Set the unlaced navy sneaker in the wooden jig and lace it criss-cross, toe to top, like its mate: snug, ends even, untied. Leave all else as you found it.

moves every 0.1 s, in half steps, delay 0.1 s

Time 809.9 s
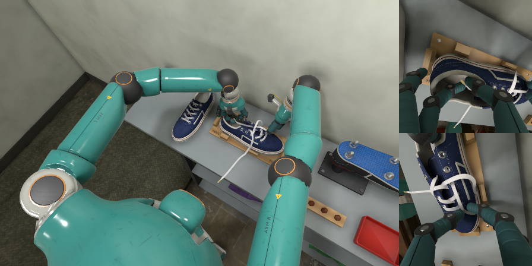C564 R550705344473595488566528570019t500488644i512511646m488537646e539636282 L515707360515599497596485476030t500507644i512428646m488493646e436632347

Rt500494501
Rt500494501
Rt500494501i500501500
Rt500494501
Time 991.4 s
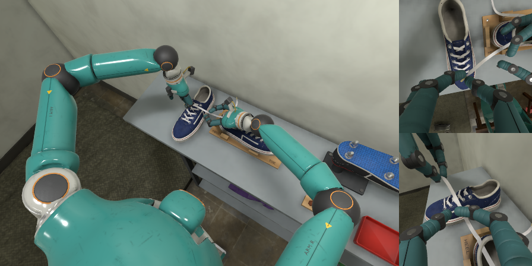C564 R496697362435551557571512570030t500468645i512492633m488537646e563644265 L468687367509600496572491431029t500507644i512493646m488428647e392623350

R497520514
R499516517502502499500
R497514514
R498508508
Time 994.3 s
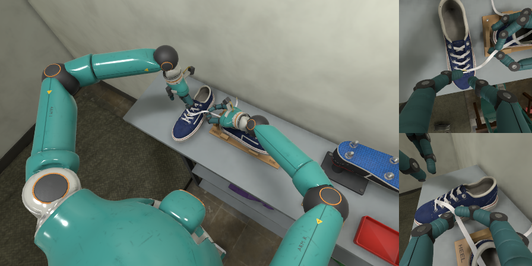C564 R495701366437552558572511568015t500483646i512492633m488537646e559647267 L468687367509600496572491431037t500514645i512485648m488434649e392623350

Li500492502m500503500
Li500492502m500503500
Li500492501m500503500
Li500491501m500503500
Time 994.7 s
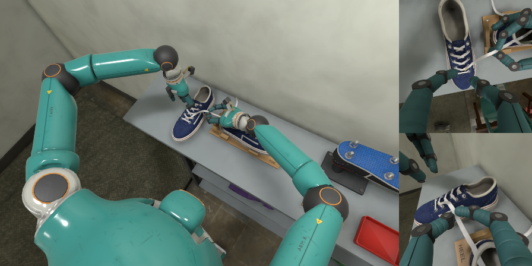C564 R495701366437552558572511568015t500483646i512492633m488537646e559647267 L468687367509600496572491431041t500515645i512476650m488439650e392623350

Li500491501m500504500
Li500491501
Lt500497500i500497499m500497498
Li500492500m500509501
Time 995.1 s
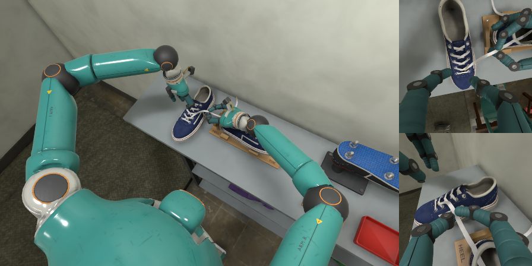C564 R495701366437552558572511568015t500483646i512492633m488537646e559647267 L468687367509600496572491431044t500515645i512466651m488443649e392623350

Li500491500
Lm500509501
Li500491500m500509501
Li500491499m500509500
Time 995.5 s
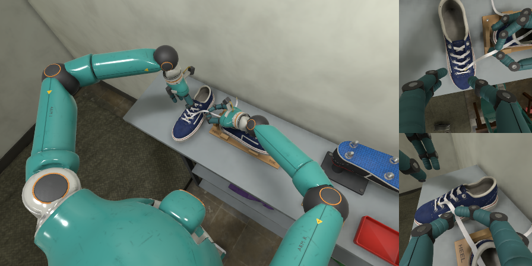C564 R495701366437552558572511568015t500483646i512492633m488537646e559647267 L468687367509600496572491431041t500513645i512459651m488450650e392623350

Li500491499m500509500
Li500491499m500509500
Li500491499m500509500
Li500491498m500509499
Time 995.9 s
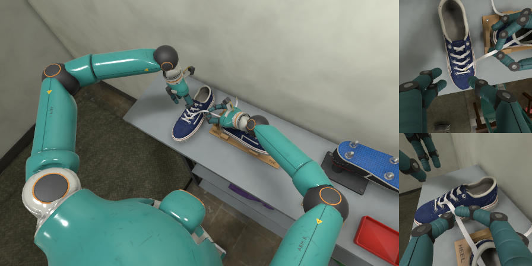C564 R495701366437552558572511568015t500483646i512492633m488537646e559647267 L468687367509600496572491431041t500512645i512448650m488461650e392623350

Li500491498m500509499
Li500492498m500509499
Li500495499m500508498
R502498499 Li500497500m500508499
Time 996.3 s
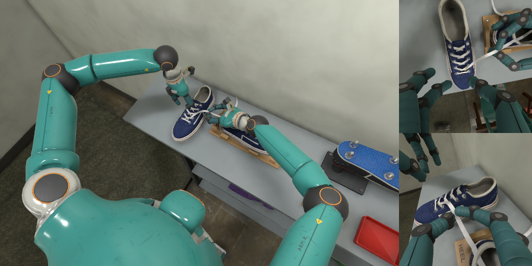C564 R495701366437552558572511568015t500483646i512492633m488537646e559647267 L468687367509600496572491431041t500512645i512438648m488471649e392623350

R505492497497502499500 L498498501i500498500m500507499
R508484495493504500500 L497494502i500498500m500506499
R512472490490508499500e513440506 L495490503i500497500m500506499
R521462484486510497500e518416505 L492488505m500506499
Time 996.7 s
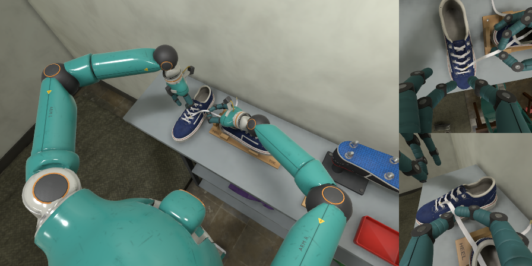C564 R496699365438554558574513566015t500483646i512492633m488537646e562640268 L468686367509600496572491431038t500512645i512435648m488479648e391623350

R528450480482512497500e517396501 L491486508i500497500m500505500
R533444474476516499500e512386497 L490486506i500497499m500505499
R540438470475520497500e506378491 L492484505i500497499m500505499
R542442466472522497500e500382486 L493488504i500497499m500504499
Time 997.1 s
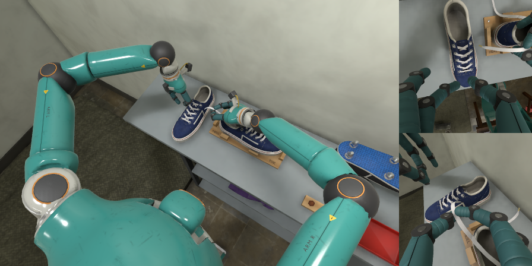C564 R503687360445562556581521555015t500483646i512492633m488537646e564616267 L466683369509600496572491431037t500512645i512432647m488485647e390621350

R546452464471522495500e494394483 L497492502i500498500m500503500
R547462463472524494500 L498494501
R549472462473524496500 L500494500i500498500
R547486458473524496500 L500496500
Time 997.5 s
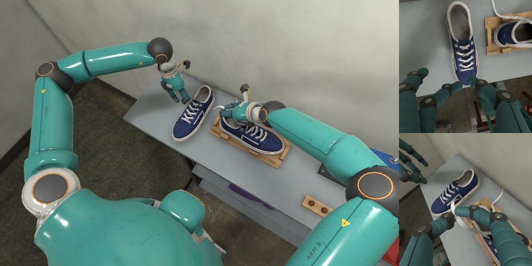C564 R513678352457574551589528535015t500483646i512492633m488537646e563596263 L465681369509600496572491431037t500512645i512429647m488488647e389621350

R544494458474526493500e491448482
R540494458474526493500e489454483 L503496501499498498500
R535498459477526493500e486458485 L504498500499494498500
R530496462479526492500e479456490 L510496501499490498500
